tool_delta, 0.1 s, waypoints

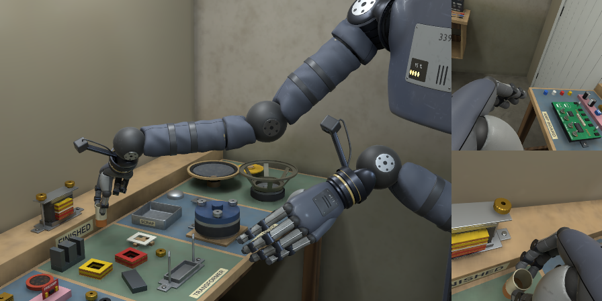R -294 590 1377, -23 97 -6, -26 0 96, 21, tips 15 27 124, 24 64 126, 6 62 125, -10 42 57, -22 42 51. L 59 436 925, -74 60 29, 41 7 91, 96, tips 15 12 123, 21 -106 124, 4 -106 125, -13 -107 122, -28 -104 102. Camera 678, 0 31 95, 100 -1 0

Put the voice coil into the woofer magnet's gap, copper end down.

R501499498501500499486t501507498i499496499m500498499r501499500l500500500 L500500499
